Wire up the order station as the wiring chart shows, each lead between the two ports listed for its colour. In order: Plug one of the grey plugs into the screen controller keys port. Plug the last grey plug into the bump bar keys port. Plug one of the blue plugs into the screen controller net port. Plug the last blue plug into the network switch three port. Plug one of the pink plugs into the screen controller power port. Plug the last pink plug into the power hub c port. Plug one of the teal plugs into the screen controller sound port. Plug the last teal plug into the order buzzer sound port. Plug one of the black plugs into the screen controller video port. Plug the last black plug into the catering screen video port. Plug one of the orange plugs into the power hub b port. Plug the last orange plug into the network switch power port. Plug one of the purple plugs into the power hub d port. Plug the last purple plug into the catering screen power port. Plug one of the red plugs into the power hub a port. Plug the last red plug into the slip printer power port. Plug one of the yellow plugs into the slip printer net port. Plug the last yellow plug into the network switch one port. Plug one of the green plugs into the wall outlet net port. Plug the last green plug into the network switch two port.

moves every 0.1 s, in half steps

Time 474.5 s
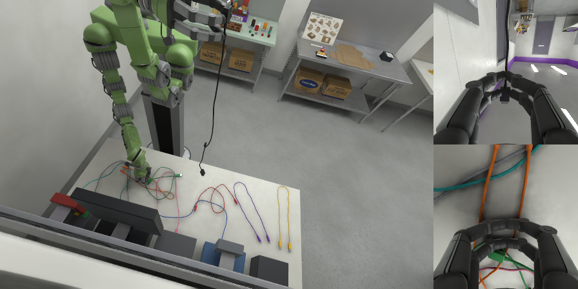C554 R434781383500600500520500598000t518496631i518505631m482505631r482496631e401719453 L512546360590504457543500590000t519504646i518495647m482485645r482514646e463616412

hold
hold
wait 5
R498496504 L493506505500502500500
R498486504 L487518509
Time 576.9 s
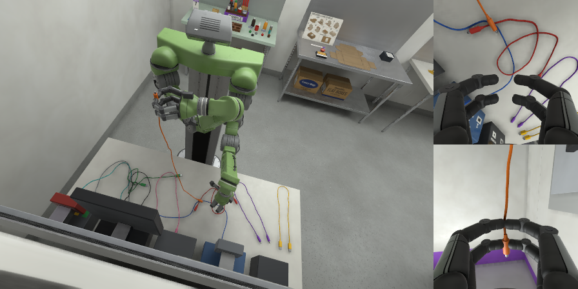C554 R466623378402513515485499401000t519492631i518505630m482511629r482490629e502676409 L545751338503600497567500574023t519520631i518481630m482481631r482519630e552717412

R420590551499524492500
R424596550499516492500
R424604552499504492500e456612511 Le501462510
R424608552497494490500 L498498504
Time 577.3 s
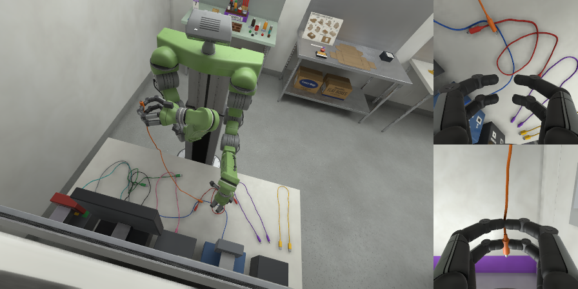C554 R450643388405518525475500403000t519492631i518505630m482511629r482490629e492697410 L545751338504600497568500574023t519520631i518481630m482481631r482519630e552715413

R424612554497486488500 L485496508500498500500
R424612552497484488500 L470494517502496502500
R424612550497484488500 L441488528504492504500
R424612550498484486500 L417486537505488507500
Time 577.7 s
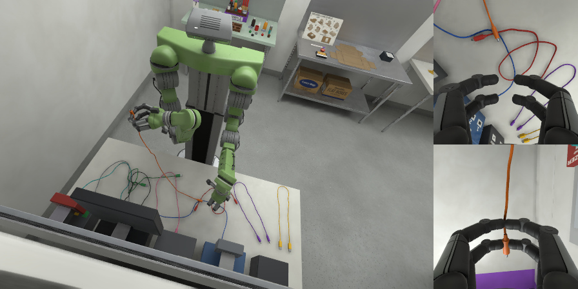C554 R435667398404525514486500401000t519492631i518505630m482511629r482490629e481719423 L538750341502600498565500576023t519520631i518481630m482481631r482519630e550712414

R426608548500484486500 L403484543505486507500
R433598545499486488500 L398484547507484509500
R450574535499488492500 L398484547507486509500
R469548523499492494500 L409484542507486509500
